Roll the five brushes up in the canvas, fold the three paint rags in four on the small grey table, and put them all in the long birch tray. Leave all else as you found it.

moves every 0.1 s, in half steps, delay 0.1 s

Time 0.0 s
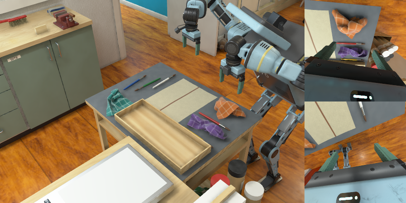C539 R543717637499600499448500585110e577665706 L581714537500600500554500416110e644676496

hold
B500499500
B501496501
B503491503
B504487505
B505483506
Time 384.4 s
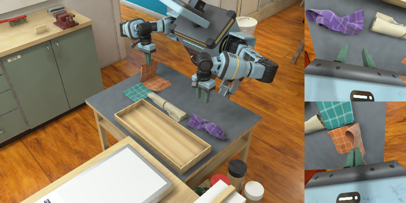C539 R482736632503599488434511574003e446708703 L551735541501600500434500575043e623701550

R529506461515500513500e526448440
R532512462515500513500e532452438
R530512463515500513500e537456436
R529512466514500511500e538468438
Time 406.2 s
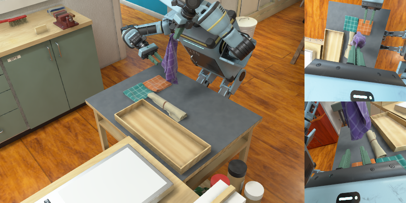C539 R498724618562534429424500434030e444728728 L520670584461591516574521565003e594674560

hold
hold
hold
hold
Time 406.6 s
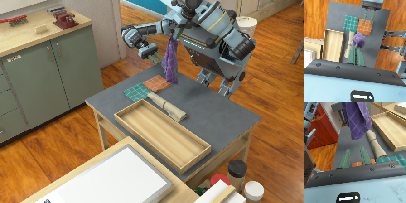C539 R498724618562534429424500434030e444728728 L520670584461591516574521565003e594674560

hold
hold
hold
hold
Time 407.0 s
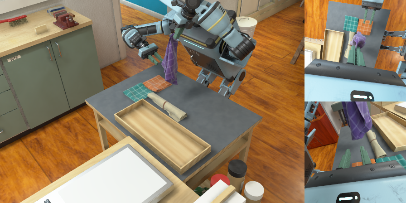C539 R498724618562534429424500434030e444728728 L520670584461591516574521565003e594674560

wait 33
R499496494
R500490489
R497486484499500498500
R496484482
R497482477
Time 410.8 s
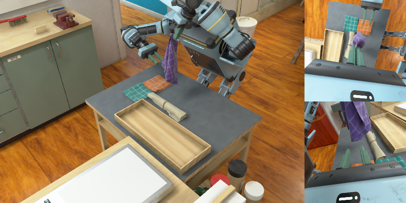C539 R498721615562534429424500434030e444727724 L520670584461591516574521565003e594674560

R498480475497500499500
R495478474
R495478474
R495478474499500498500
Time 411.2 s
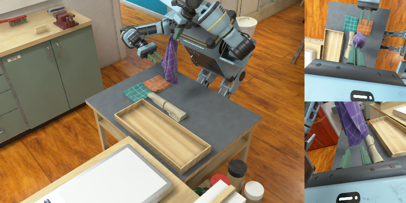C539 R497717610562532429425500434030e444726718 L520670584461591516574521565003e594674560

R498480475
R497480477497500499500e501486478
R498482479
R496486482
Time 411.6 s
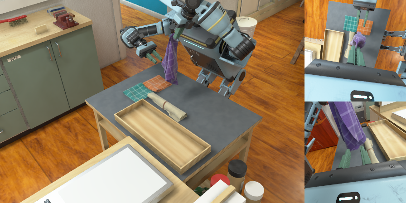C539 R496713605563531429425500434030e444724714 L520670584461591516574521565003e594674560

R498490486
hold
hold
hold
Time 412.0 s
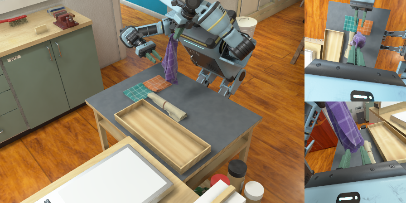C539 R496711602563531428425500434030e444723711 L520670584461591516574521565003e594674560

R505502496
R509504490500500500497
R513506485
R516508482
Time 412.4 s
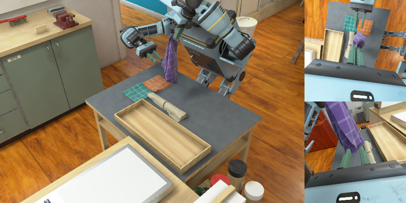C539 R497711600563531428425500434027e445723710 L520670584461591516574521565003e594674560

R517508479
R517508479
R517508479
R518508481500500500497
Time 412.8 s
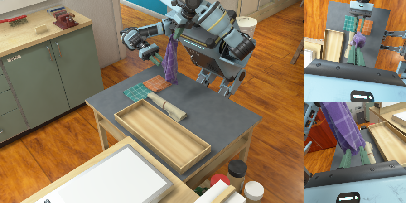C539 R501713596562531428425500434027e445723706 L520670584461591516574521565003e594674560

R513506485
R510504489
R506502493
hold
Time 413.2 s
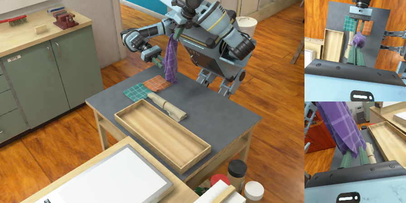C539 R504714593563531428425500434024e446723702 L520670584461591516574521565003e594674560

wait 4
R500500500500500500497
hold
hold
R500500500500500500497
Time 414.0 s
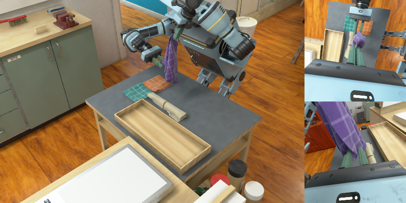C539 R504714593562531428425500434021e447723702 L520670584461591516574521565003e594674560

hold
R500500500500500500497
hold
R500500500500500500497
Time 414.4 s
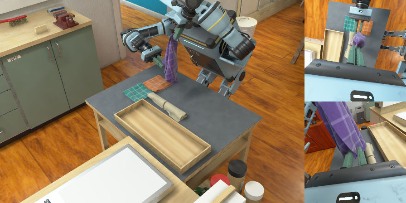C539 R504714593562531428425500434015e447723702 L520670584461591516574521565003e594674560

hold
R500500500500500500497
hold
R500500500500500500497
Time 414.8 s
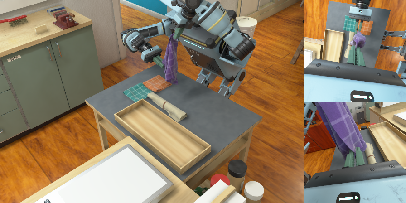C539 R504714593562531428425500434007e447723702 L520670584461591516574521565003e594674560

hold
hold
hold
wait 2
B495500500
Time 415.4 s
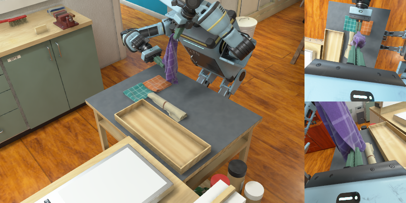C539 R504714593562531428425500434002e447723702 L520670584461591516574521565003e594674560

B484498500
B469495500
B456492499
B446491499
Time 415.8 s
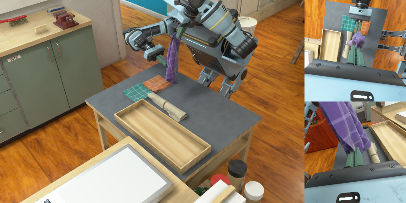C539 R511715602563531428425500434002e454723711 L527670593461591516574520564003e601674569

B442490499
B442490499
B447491499
B454493499
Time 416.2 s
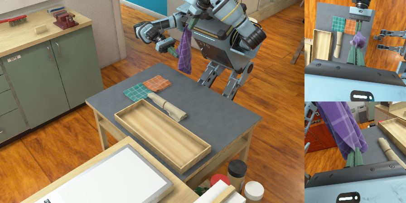C539 R526714620562531428424500434002e466723726 L541670611461591516574521564003e613674584

B466495500
B481497500
hold
hold
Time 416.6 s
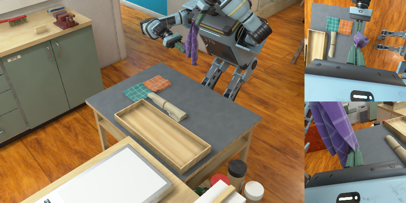C539 R534714631562531428424499435002e477723739 L550669621461591515574521564003e623674597

hold
hold
hold
hold
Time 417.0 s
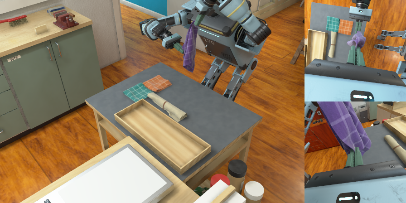C539 R533714629562531428424500435002e476723738 L549670620461591516574520564003e623674596

hold
hold
hold
hold
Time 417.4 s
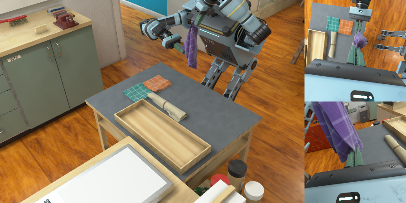C539 R533714629562531428424500435002e476723738 L549670620461591516574521564003e623674596

R495496509503500503500 L499498503
R490490517506500504500 L498496505501500497500
R485482526508500508500 L498494510502500495500
R481480532510500509500 L497494512501500493500
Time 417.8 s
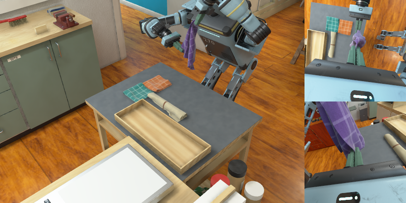C539 R532713632561534429424500435002e476722740 L549669621462591516574519564003e622673597

R480478535510500509500 L497494512501500493500
R478478536513500510500 L498492512504500494500
R478480536513500510500 L497494512504500494500
R478480536511500510500e497464523 L497496512503500492500
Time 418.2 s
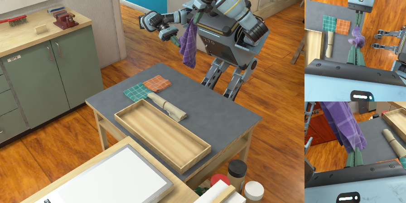C539 R527708640558546433424500435002e474714746 L548668624467593519575513565003e618671599

R481482532511498510500 L497498512501500493500
R482480530510498509500 L497500512502500495500
R484482529510500509500 L498502510502500495500
R482484530510500509500 L496504511504500494500
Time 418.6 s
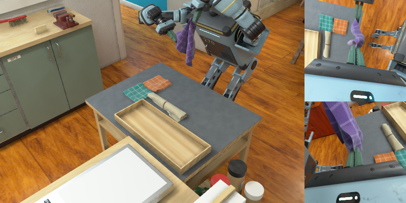C539 R523704647555555437425499434002e474708749 L547668626472594520575509565003e615670601

R482484530510500509500 L495504513502500495500
R482484530510500509500 L495504513502500495500
R484484529510500509500 L497502512502500495500
R484486529510500509500 L496504511504500494500
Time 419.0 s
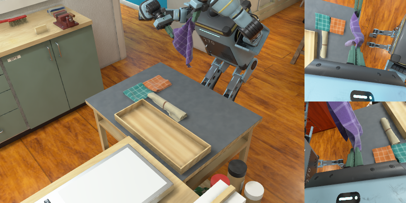C539 R519700653551562440424499434002e474704751 L546668629475594522576505565003e614669602

R484488529510500509500 L497506512504500494500
R482490530510500509500e504474514 L495510513502500495500
R484490529510500509500 L495512513502500495500
R486490528510500509500 L495514513502500495500
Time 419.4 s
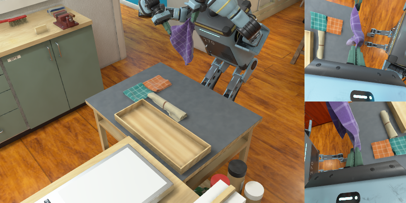C539 R515698659547570445424499435002e475700754 L545670631479595524576500565003e611669603

R486492528510500509500 L494514511502500495500
R484492529510500509500 L495516513502502495500
R484492529510500509500 L495518513504500494500
R484492529510500509500 L495518513503500492500
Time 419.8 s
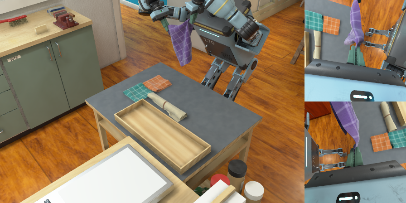C539 R512696666541577452424499435002e475695757 L544674635484595526576495565003e609671603

R486496528512500508500 L495520513501500493500
R486498528512498508500 L493522514502500495500
R485498526510498509500 L493524514504500494500
R485498526510500509500 L493526514504500494500
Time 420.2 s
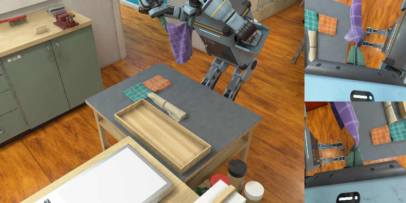C539 R509695672537583458425500434002e476693758 L542678637488595527575491565003e607672603

R488498527510500509500e506480513 L493526514502500495500
R488498527510500509500e506482513 L494526516502500495500
R486498528510500509500 L494528516502500495500
R485500526510500509500 L491530515502500495500
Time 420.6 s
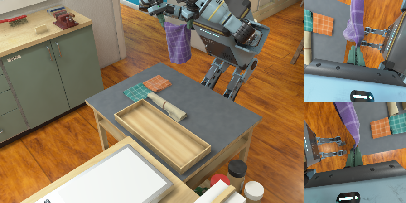C539 R506695677531588464425500434002e477690760 L541684640492595529575487565003e605675602

R485500526511500510500 L489532516504500494500
R488502527511500510500 L490534517504500494500e490512498
R489502529511500510500 L491538519503500492500e491510500
R487504530513500510500 L490540522501500493500
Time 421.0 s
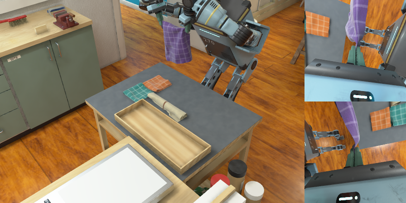C539 R503695683525593471425500434002e477688762 L539691644496595531574482564003e602678602

R486502528513500510500 L489540520502500495500
R487502525510500509500 L490536517504500494500
R492502521509500507500 L493530514
R494502516507500506500 L494522511503500497500
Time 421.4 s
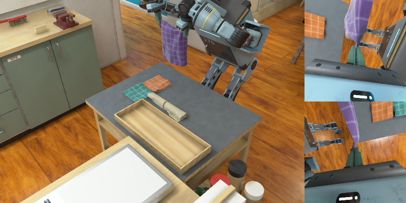C539 R500695690518596480425500434002e478687763 L536700648501594533573477564003e599682602

R497500508504500505500 L496512506501500497500
R499500503
hold
hold
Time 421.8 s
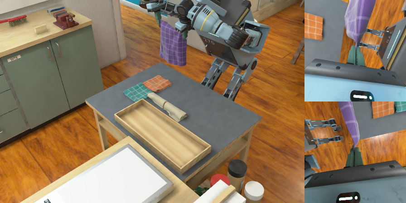C539 R499696691515597482425500434002e478686764 L536702649502594534573476564003e598682602

hold
hold
R498500501
hold
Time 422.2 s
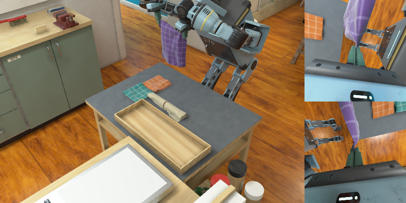C539 R499696691516597482425500434002e478686764 L536702649502594534573476564003e598682602

hold
hold
hold
hold
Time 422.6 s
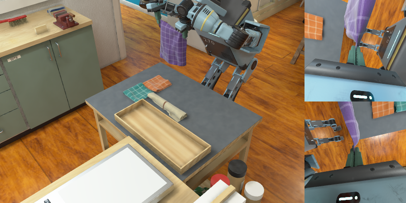C539 R499696691516597482425500434002e478686764 L536701649502594534573476564003e598682602

hold
hold
hold
hold
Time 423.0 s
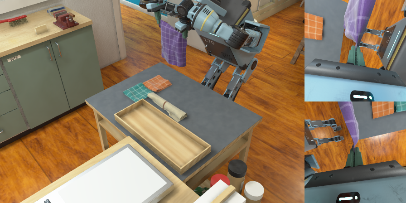C539 R499696691516597482425500434002e478686764 L536701649502594534573476564003e598682602

hold
hold
hold
hold
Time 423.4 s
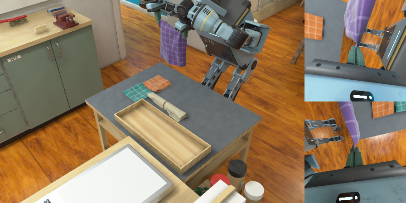C539 R499696691516597482425500434002e478686764 L536702649502594534573476564003e598682602

hold
hold
hold
hold
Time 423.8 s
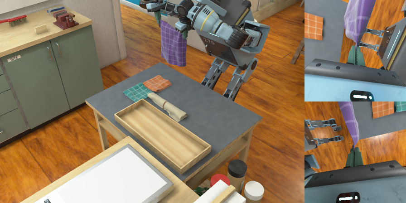C539 R499696691516597482425500434002e478686764 L536702649502594534573476564003e598682602

hold
hold
hold
hold
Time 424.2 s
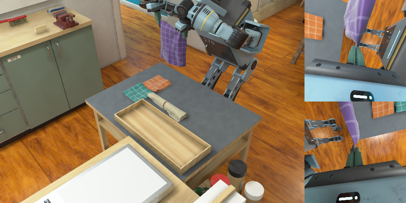C539 R499696691516597482425500434002e478686764 L536702649502594534573476564003e598682602

hold
hold
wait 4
R501500502
R507504506 L507506506501500497500
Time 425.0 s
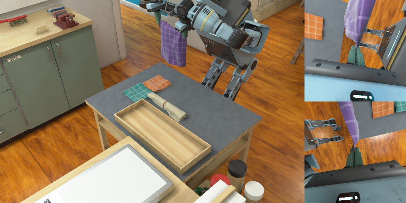C539 R499696691516597482425500434002e478686764 L536702649502594534573476564003e598682602

R514510511501500497500 L514510511505500496500
R521514517 L521516517506500493500
R524518520503500497500 L523518518507500491500
R521520519503500497500 L523520518507500491500
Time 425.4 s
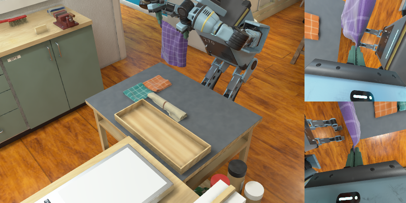C539 R501697693516597482425501434002e478687766 L538704651504593536572472563003e598684601

R517520514503500497500 L517522514506500493500
R510522509e499506513 L508524508
R503526503501500497500e498508512 L503528501
R500530500501500497500e497512508 L500530500
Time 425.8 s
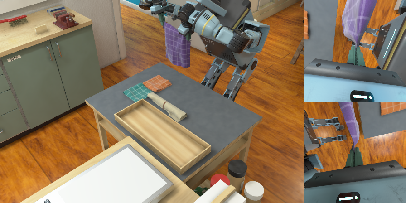C539 R505703696518597484425503434002e477690769 L542709655509591540571466562003e599688599

R499532498 L499532498
R497532499501500497500 L499532498499502498500
R497530499503500497500 L497530499
R497528499 L497528499
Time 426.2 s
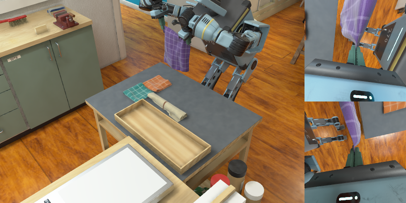C539 R505710696520597485425506434002e476694770 L542716654510591539571466562003e599692597

R497524497502500499500 L497524497
R492516492 L493518494
R486512489502500499500 L486512489498500501500
R480508485504500498500 L480508485
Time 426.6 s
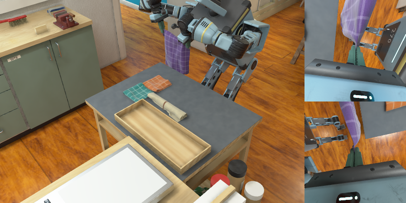C539 R504714695521597486425507434002e476695770 L541720654510591539571466562003e599694597

R476506480 L477504482496500502500
R474506476502500499500 L475504478
R473506477502500499500 L472506475496500502500
R473506477e500496480 L473508477e489494509
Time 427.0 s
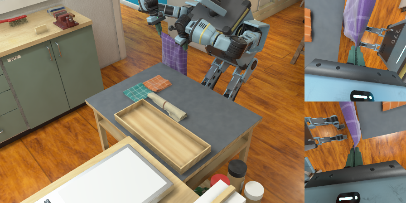C539 R499715691522597488425509435002e475696766 L536722650509592537571468562003e597694598

R473508477502500499500 L473508479498500501500e491494508
R473510477 L475508478496500502500e490502507
R473512479501500502500 L475512478494502502500e486502508
R473512479501500502500 L473514479494502502500
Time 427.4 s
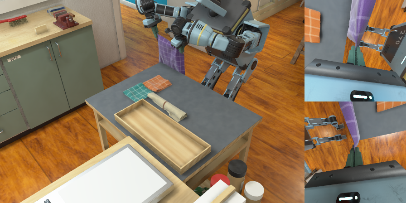C539 R493717686523597489425510435002e475696762 L530723644509593535571469563003e594694599

R473514477 L473514479
R473516477 L475514478496500502500
R474516476501500502500 L475516478494500502500
R475514478 L476516480494500502500
